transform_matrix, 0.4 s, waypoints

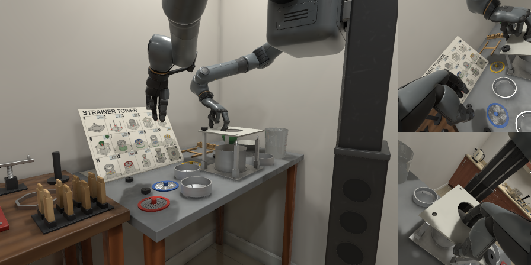R 410 -75 175, -1 5 -100, -100 7 1, 46, tips 17 13 124, 26 75 125, 6 76 125, -14 43 56. L 436 242 247, -2 3 -100, -87 49 3, 35, tips 17 -21 124, 26 -73 125, 6 -73 125, -13 -40 66. Base. Camera -131 775 312, 60 -79 -15, -80 -60 0
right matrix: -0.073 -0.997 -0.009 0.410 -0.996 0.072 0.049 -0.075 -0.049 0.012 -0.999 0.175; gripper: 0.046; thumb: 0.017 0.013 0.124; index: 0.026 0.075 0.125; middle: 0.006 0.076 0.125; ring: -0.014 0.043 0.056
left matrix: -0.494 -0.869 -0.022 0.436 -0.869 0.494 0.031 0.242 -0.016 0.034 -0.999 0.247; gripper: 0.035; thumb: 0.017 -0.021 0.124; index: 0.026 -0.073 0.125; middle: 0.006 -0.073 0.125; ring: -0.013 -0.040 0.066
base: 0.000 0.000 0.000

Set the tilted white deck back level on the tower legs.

right matrix: -0.073 -0.997 -0.012 0.408 -0.996 0.072 0.051 -0.074 -0.050 0.016 -0.999 0.173; gripper: 0.031; thumb: 0.022 0.057 0.110; index: 0.024 0.051 0.118; middle: 0.006 0.054 0.116; ring: -0.013 0.042 0.057
left matrix: -0.494 -0.869 -0.022 0.436 -0.869 0.494 0.030 0.242 -0.016 0.034 -0.999 0.247; gripper: 0.036
